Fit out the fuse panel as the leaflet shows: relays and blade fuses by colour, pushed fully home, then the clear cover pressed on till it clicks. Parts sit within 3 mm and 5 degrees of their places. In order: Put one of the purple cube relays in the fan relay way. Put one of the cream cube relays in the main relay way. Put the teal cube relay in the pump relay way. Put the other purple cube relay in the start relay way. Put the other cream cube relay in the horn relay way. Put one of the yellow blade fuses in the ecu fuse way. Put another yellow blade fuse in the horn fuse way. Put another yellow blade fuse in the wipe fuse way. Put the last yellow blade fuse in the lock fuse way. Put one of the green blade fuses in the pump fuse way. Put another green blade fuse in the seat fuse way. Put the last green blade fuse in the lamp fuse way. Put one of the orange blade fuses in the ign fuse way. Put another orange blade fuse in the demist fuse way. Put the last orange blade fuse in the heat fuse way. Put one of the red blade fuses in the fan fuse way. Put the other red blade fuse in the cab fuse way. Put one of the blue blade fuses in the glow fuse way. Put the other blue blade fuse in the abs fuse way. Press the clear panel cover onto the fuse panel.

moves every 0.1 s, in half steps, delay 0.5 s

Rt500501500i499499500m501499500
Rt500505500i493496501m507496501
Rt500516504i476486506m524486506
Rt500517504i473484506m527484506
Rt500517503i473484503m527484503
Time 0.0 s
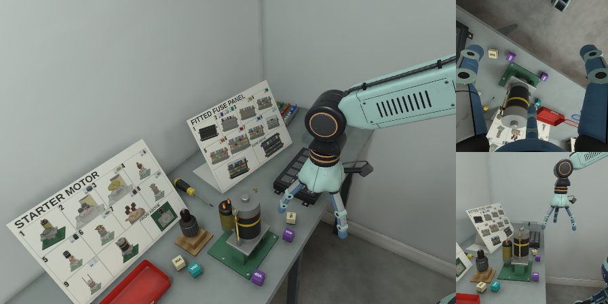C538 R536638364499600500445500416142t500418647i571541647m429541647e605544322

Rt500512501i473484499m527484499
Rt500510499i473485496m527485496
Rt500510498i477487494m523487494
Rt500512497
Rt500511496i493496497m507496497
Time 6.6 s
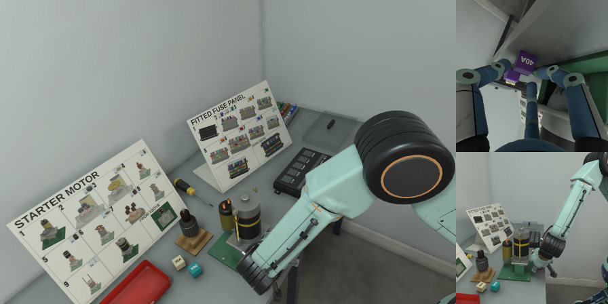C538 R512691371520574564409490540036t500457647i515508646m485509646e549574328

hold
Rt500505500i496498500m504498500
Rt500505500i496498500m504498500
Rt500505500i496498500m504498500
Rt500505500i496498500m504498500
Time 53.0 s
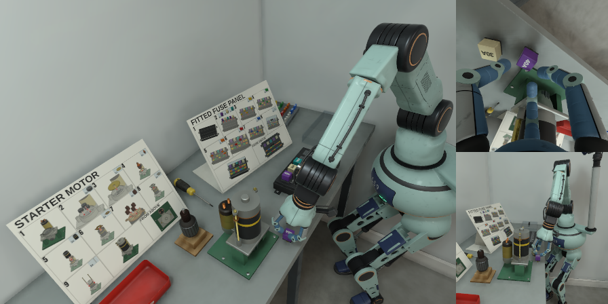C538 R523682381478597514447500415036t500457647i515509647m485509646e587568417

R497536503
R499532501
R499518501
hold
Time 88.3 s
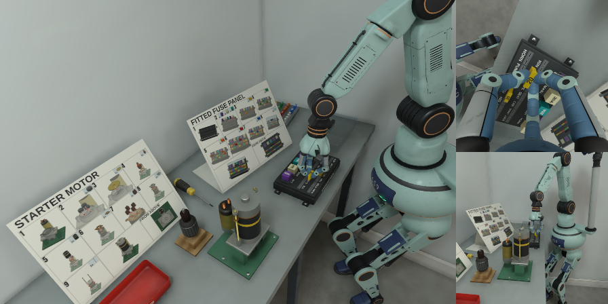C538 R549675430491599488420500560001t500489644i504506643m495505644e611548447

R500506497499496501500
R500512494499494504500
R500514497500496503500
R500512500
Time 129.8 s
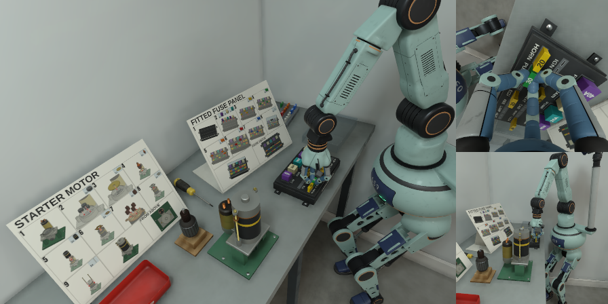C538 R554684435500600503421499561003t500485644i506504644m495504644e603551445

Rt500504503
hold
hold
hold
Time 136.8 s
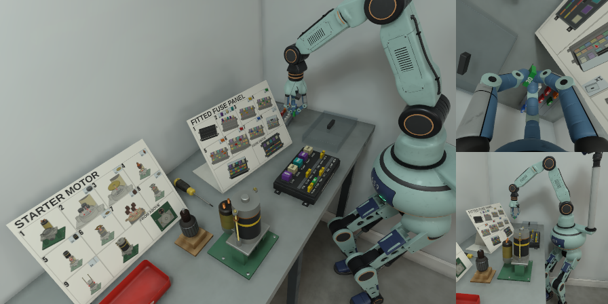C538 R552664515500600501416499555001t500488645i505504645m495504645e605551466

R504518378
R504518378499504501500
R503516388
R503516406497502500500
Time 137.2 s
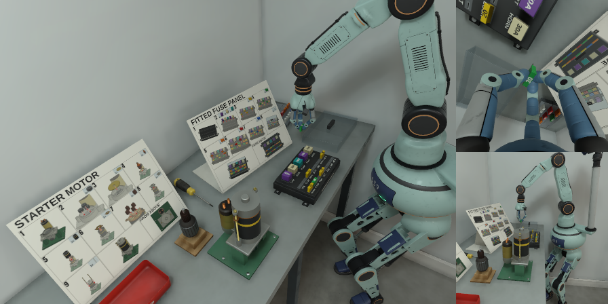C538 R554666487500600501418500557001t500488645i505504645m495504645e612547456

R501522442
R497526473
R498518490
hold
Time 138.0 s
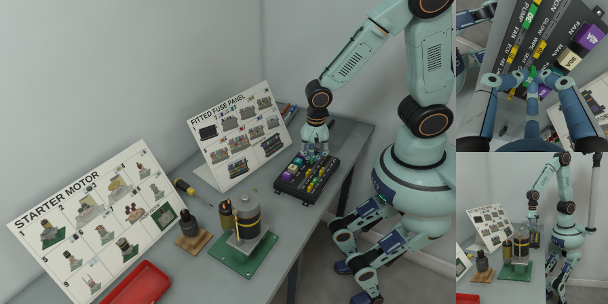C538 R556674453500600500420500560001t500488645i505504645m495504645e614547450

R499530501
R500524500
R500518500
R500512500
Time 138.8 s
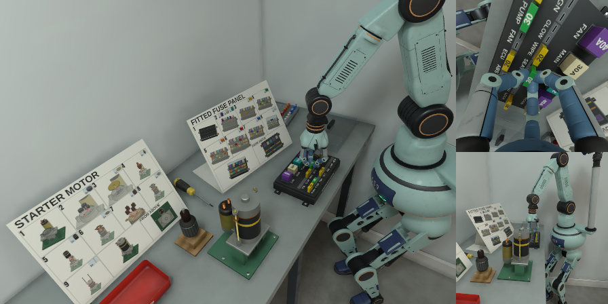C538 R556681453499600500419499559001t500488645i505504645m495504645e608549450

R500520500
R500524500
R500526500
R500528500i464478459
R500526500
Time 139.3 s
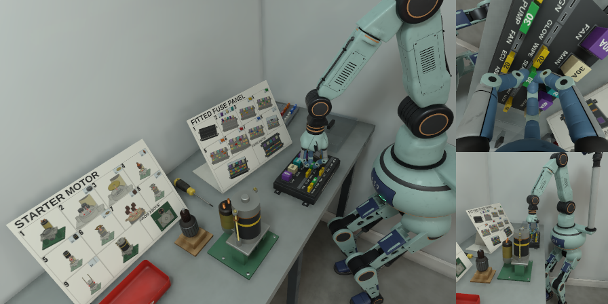C538 R556682453499600500419499559001t500488645i505504645m495504645e607549450

hold
R500520500
R500508500
R500498500
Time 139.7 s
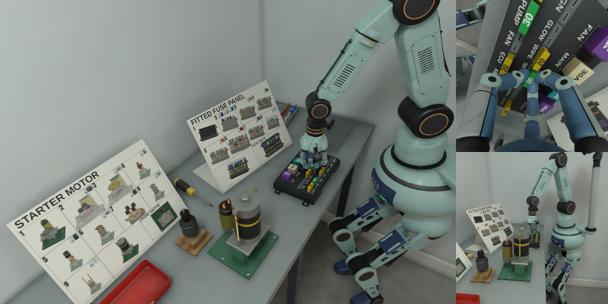C538 R556684453499600500419499559000t500488644i504504645m495504645e605550450

R500496500i464477459
hold
hold
Rt500497500i492493492m508494492
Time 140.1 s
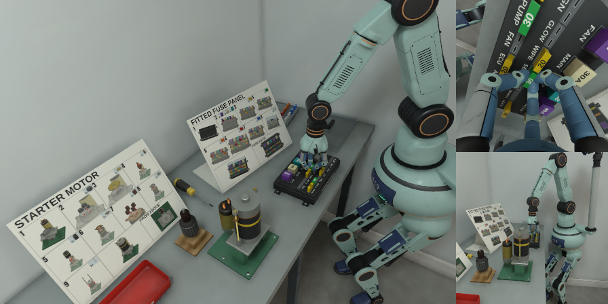C538 R556684453499600500419499559000t500488644i504505645m495505645e605550450

Rt500495500i512505502m488505502
Rt500495500
R500498500t500498498
Rt500501499i508504501m493503501
Rt500501501i503501500m498501500
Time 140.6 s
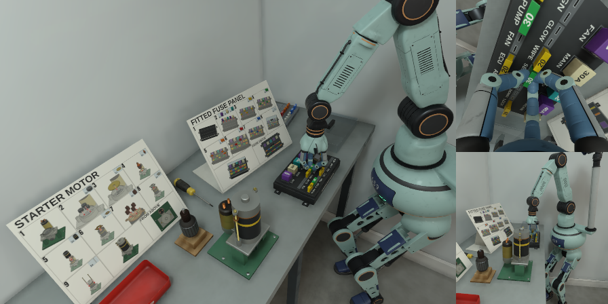C538 R556684453499600500419499559001t500487645i505504645m495504645e605550450

Rt500501502i501500500
hold
hold
hold
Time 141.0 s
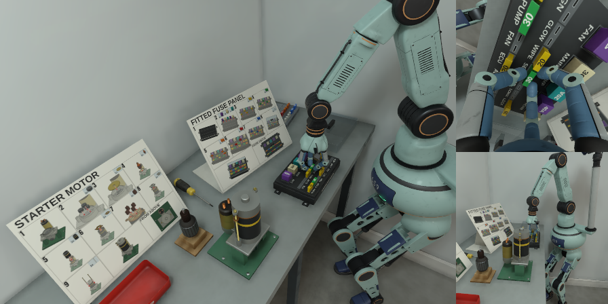C538 R556684453499600500419499559020t500483644i516509647m484509647e606550450

R500482500t500495501i501501500m499501500
R500466503
R501466523
R503474548500498500500
R504484583
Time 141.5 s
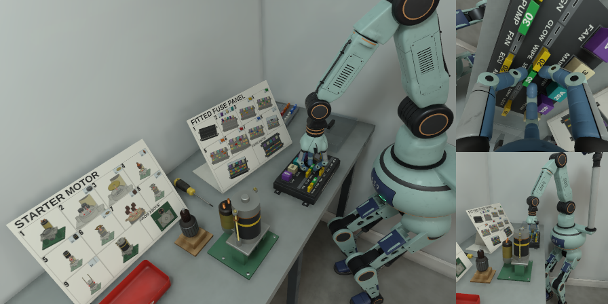C538 R556684453499600500419499559021t500484646i517510647m483510646e605550450

R507494610501496499500
R506500623501496499500
R506502629
R508502630501498499500
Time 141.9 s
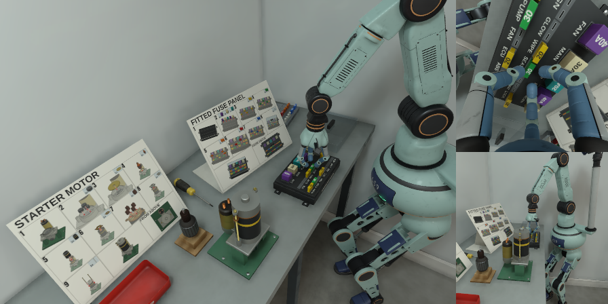C538 R556678457499600500419499559025t500479647i518510647m482510646e611547451

R508502630501496499500
R507502631503496500500
R507502631503496500500
R507502631
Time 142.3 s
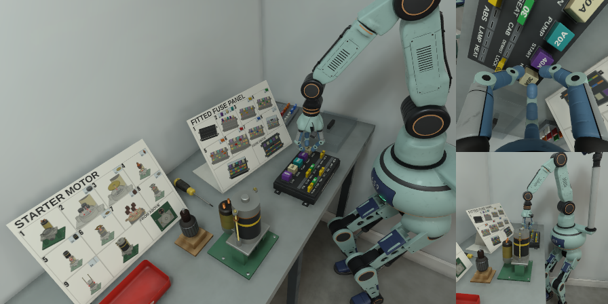C538 R557676481499600499418499557026t500479647i518510647m482510646e608549457

R502502630501496499500
R488502631
R472502625503496500500
R453502619503496500500
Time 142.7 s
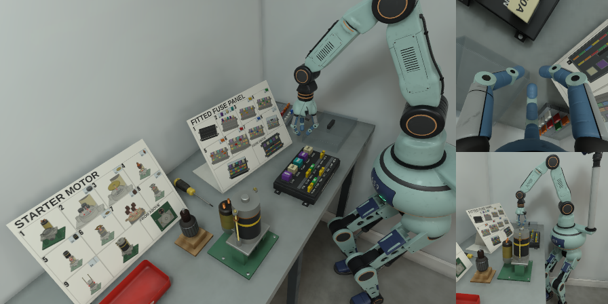C538 R558676509499600499416500555026t500479647i518510647m482510646e602553469

R439502611
R424502604503496500500
R414502594
R412502585501496501500
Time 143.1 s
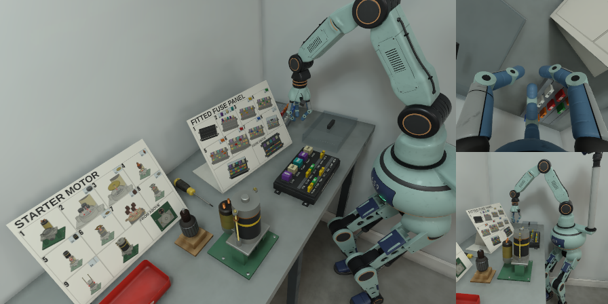C538 R556676538500600499415500553026t500479647i518510647m482510646e596561486

R419504573
R445508550
R469510526
R485506511
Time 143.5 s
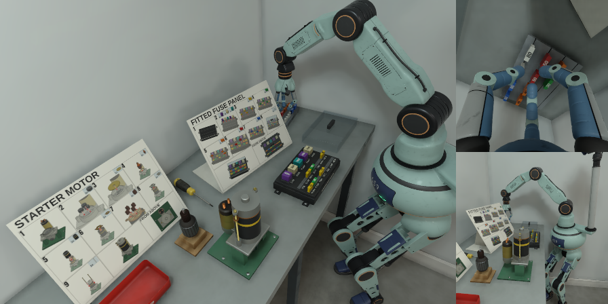C538 R542676561500600500413501550026t500479647i518510647m482510646e587578501

hold
hold
hold
B497502500
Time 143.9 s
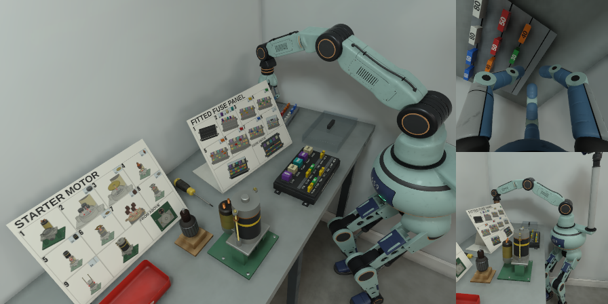C538 R527677575500600500413500549026t500479647i518510647m482510646e581595510

B489509500
B480516500
B477518500
B482514500
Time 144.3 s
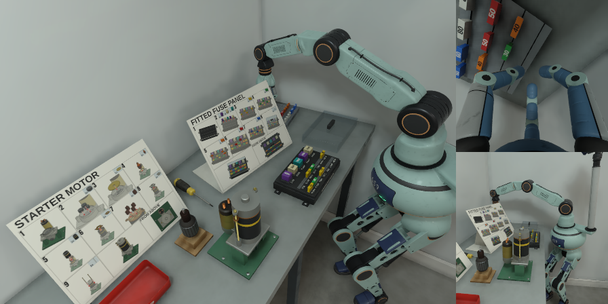C538 R526678575500600500413500549026t500479647i518510647m482510646e581596511

B492507500
hold
R496504502
hold
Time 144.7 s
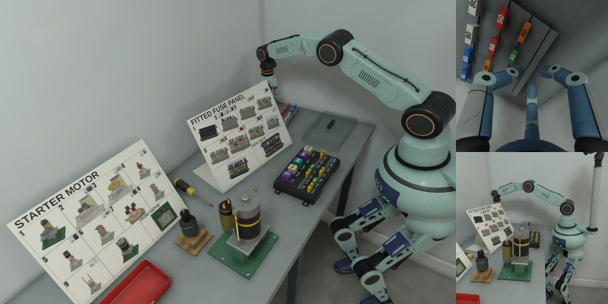C538 R532678572500600500413500549026t500479647i518510647m482510646e589595506

hold
hold
hold
R500508500
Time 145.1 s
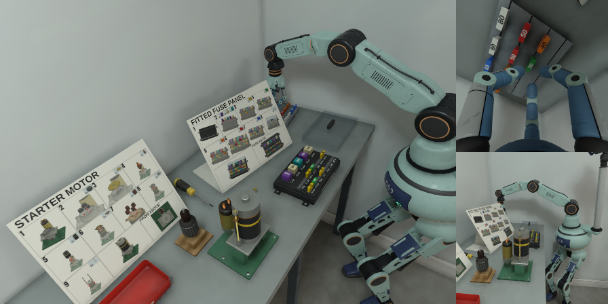C538 R536678569500600500413500549026t500479647i518510647m482510646e591595505

R500516500
R500520500
R500518500
R500512500
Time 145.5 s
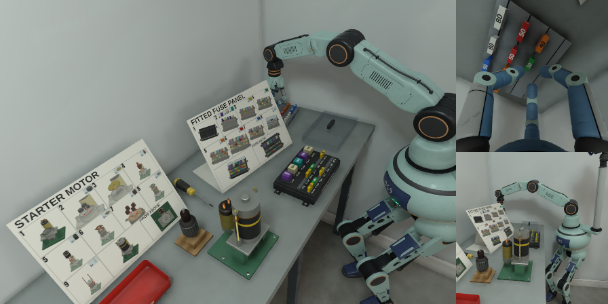C538 R536678569500600500413500549026t500479647i518510647m482510646e591595505

hold
hold
hold
R500512500500498500500
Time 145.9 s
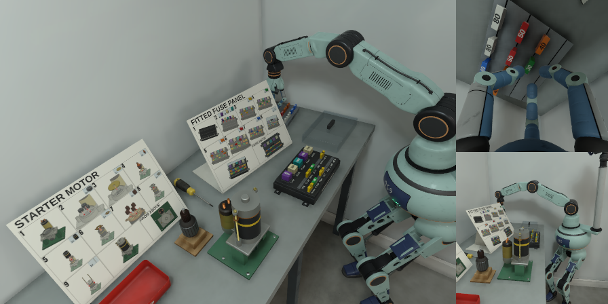C538 R536681569500600500413500549026t500479647i518510647m482510646e590597505

R500522500
R500526500
R500524500
R500516500
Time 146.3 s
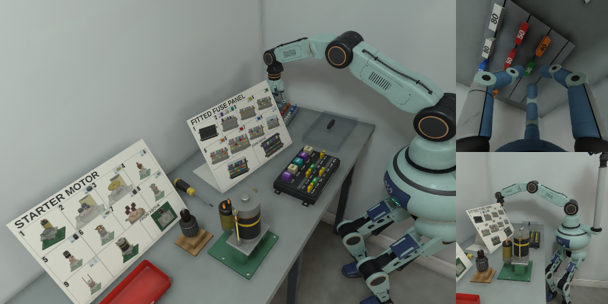C538 R536682569500600500413500549026t500479647i518510647m482510646e590597505

hold
hold
hold
Rt500506500i496497500m504498500
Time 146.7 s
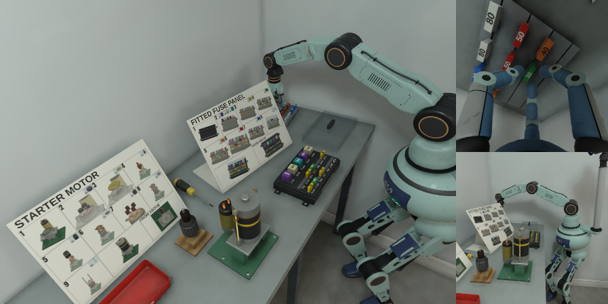C538 R536687570500600500412500548026t500479647i518510647m482510646e590599506

hold
Rt500506500i495497500m504498500
Rt500506500i495497500m504497500
Rt500506500i495497500m504497500
Rt500500499i499500500m504497500
Ri500500499m505497500
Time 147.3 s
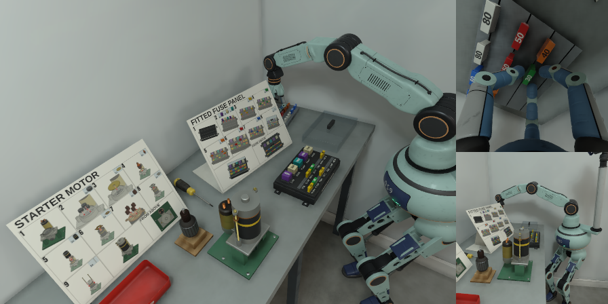C538 R536688570500600500412500548022t500481647i517509647m483510647e590599506

Rm506496499
Rt500510496i490493495m509495495
Rt500524488i473484481m524486480
Rt500534478i462478465m534479464
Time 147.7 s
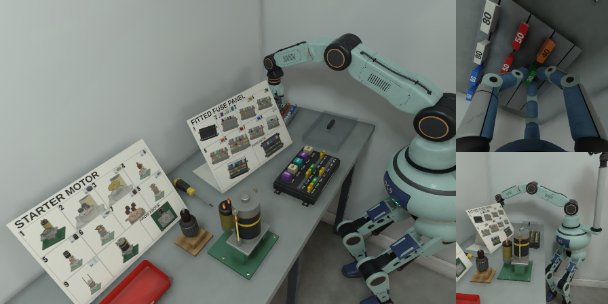C538 R536688569500600500412500548013t500486648i512508648m487508647e590599506

R500500500t500535474i464478461m534478461
R499492501i466478462
R499476501m533478463
R500452497500500500500t500533475
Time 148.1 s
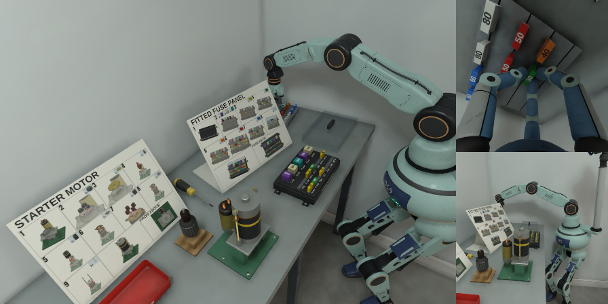C538 R536688569500600500412500548006t500486646i509506646m493506646e590599506

R505428488
R519430466
R537452437500502500500
R551476412499504499500
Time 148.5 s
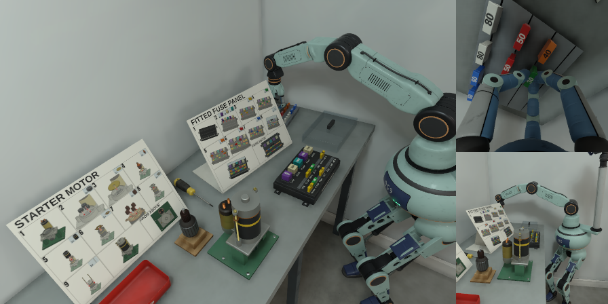C538 R536687569500600500412500548001t500489645i505506644m495506644e590598506

R558492399499504499500
R560498393499504499500
R560498393499504499500
R556500392499504499500
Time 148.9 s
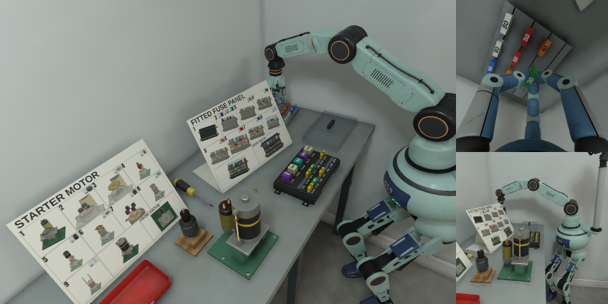C538 R539674564500600500412500548001t500489645i505506644m495506644e594584498

R551500388499504499500
R545500385499504499500
R540500383499504499500
R533500382499504499500
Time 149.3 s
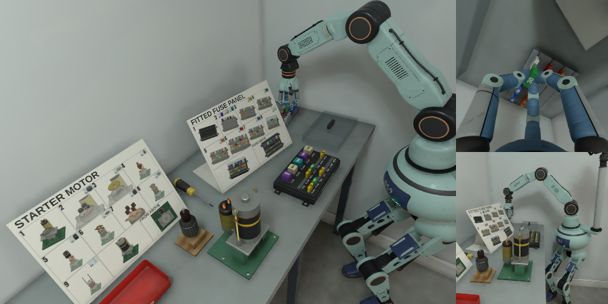C538 R552672542500600500414500551001t500489645i505506644m495506644e602565482

R527498382499504499500
R523498381499504499500
R517500379499504499500
R513500380499504499500
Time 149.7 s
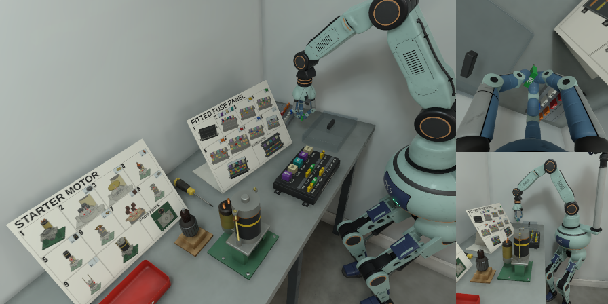C538 R563672518499600500416499554001t500489645i505506644m495506644e611554466

R511500379497504500500
R510504389497504500500
R507512410499504499500
R503524436
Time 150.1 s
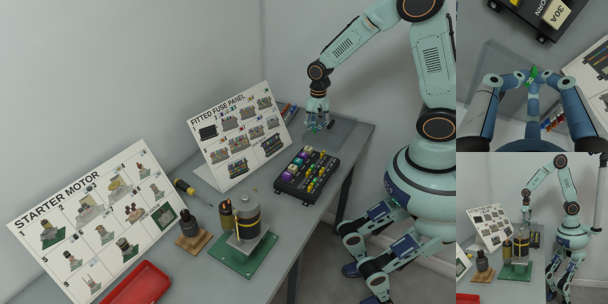C538 R570672492500600501417499556001t500489645i505506644m495506644e620548452

R499532467
R499528489
hold
R500502500
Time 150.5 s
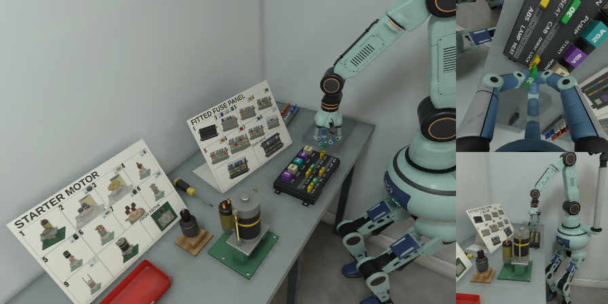C538 R573672467500600501419499559001t500489645i505506644m495506644e628545446

hold
hold
R499506499503498500500
R497510497504498501500
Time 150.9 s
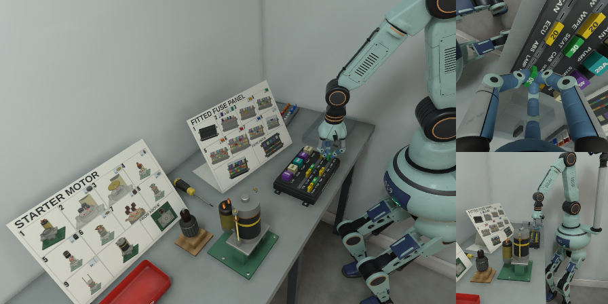C538 R573678460501600500420500559001t500489645i505506644m495506644e624547446

R497512497
R500512500
R501510501501500499500
R500508500
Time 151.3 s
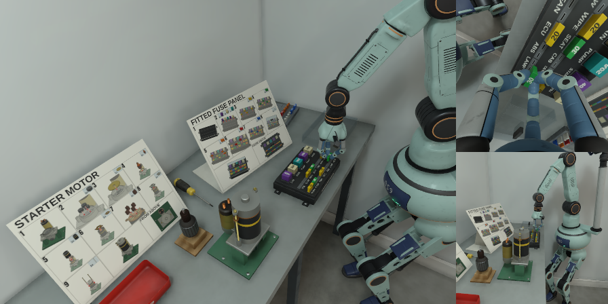C538 R573678461500600500420500559001t500489645i505506644m495506644e623547446

hold
R500502500
hold
hold
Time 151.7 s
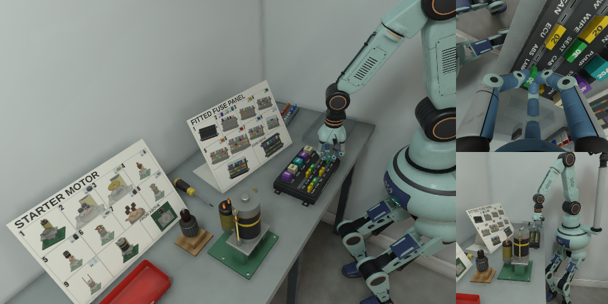C538 R573681460500600502419499559001t500489645i505506644m495506644e621547446

R500510500
R500520500
R500524500
R500526500t500532476
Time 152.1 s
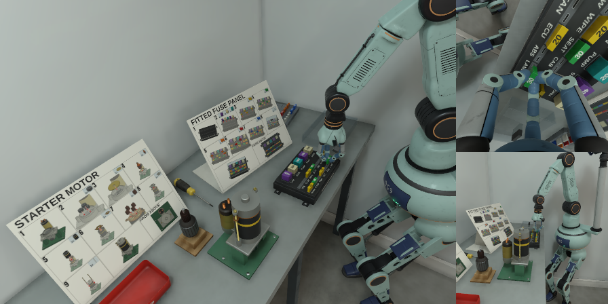C538 R573681460501600503419499559001t500489645i505506644m495506644e621548446

R500528500i467477463
R500526500
hold
hold
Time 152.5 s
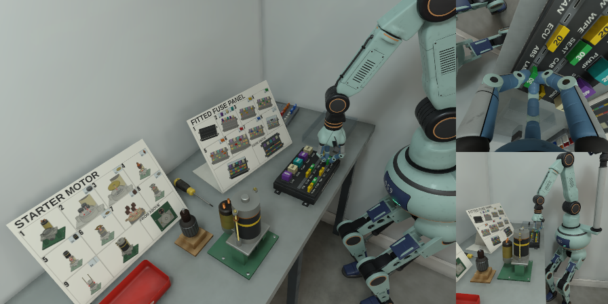C538 R573683460501600503419499559001t500490645i505506644m495506644e619548447

R500510500
R500498500
R500498500
hold
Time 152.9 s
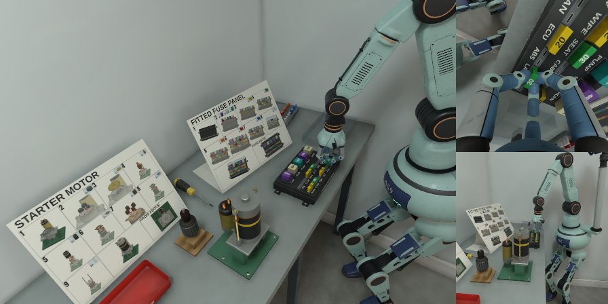C538 R573685460500600503419499559001t500490644i504507643m495506644e617549447

hold
Rt500501496i497494496m503495496
R500498500t500486498i512503503m488503503
Rt500488496
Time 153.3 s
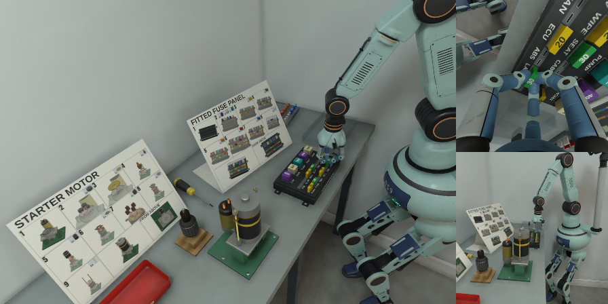C538 R573684460501600503419499559001t500490645i505506644m495506644e618549447

Rt500487496i511503503
Rt500496501i511503503m491503502
Rt500502503i504501501m497501500
Rt500505504i500501500m499500500
Rt500503503i497500499m502500499
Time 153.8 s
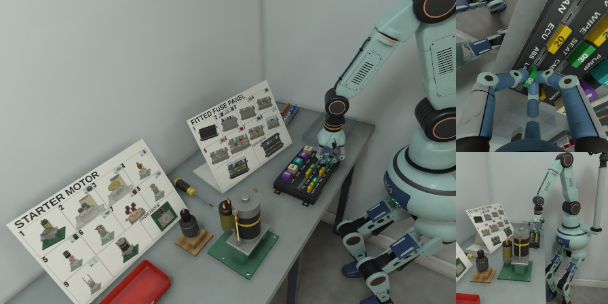C538 R573684460501600503419499559016t500480642i511508645m488508646e618549447

Rt500500502
Rm501500500
Rt500499501
Rt500499501
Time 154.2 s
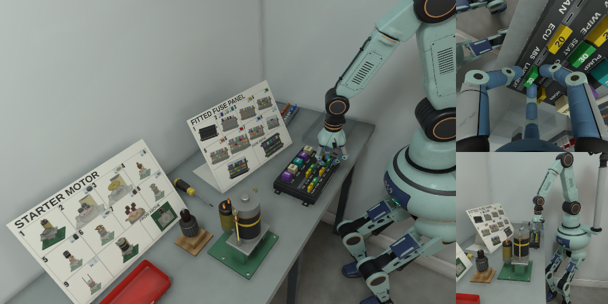C538 R573684460501600503419499559027t500478644i519510647m482510647e618548447

R500498500
R500484500
R497466503
R495444514
R491430535499498501500
R483444568496498502500
R476466596496498502500
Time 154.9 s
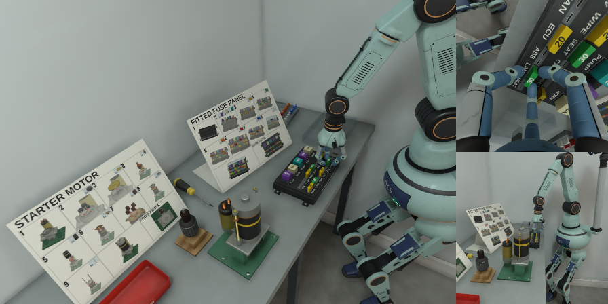C538 R573683460501600503419499559025t500477646i517510647m483510647e620548447

R469482614496496502500
R469488619496496502500
R472490619496496502500
R470488618497496503500
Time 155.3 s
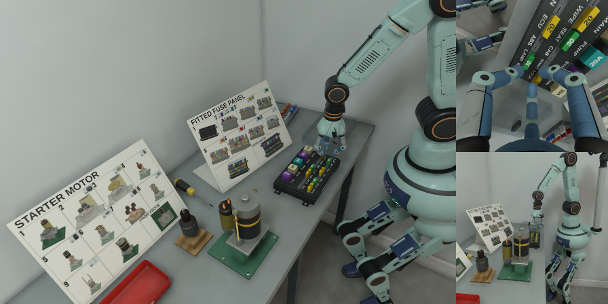C538 R572671466499600502419498558025t500477647i517510647m483510647e628545446

R469488619497496503500
R470490618497498503500
R470490621497498503500
R470488618497496503500
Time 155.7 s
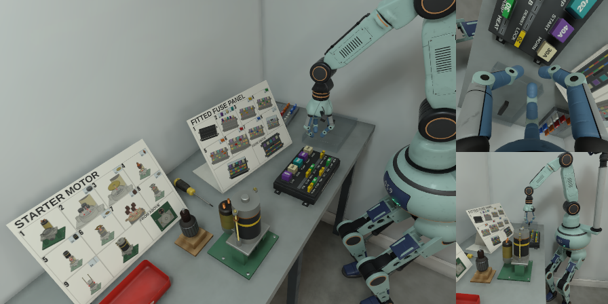C538 R565666490498600497417500556025t500477647i517510647m483510647e619549455

R470488618497496503500
R467492615497496503500
R457502612497496503500
R443514604496498504500
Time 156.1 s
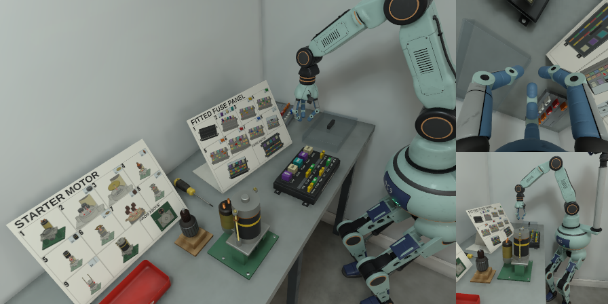C538 R558664516496600494416500554025t500477647i517510647m483510647e610556469

R427532585496498504500
R422552564497496503500
R434568541499498504500
R455574524
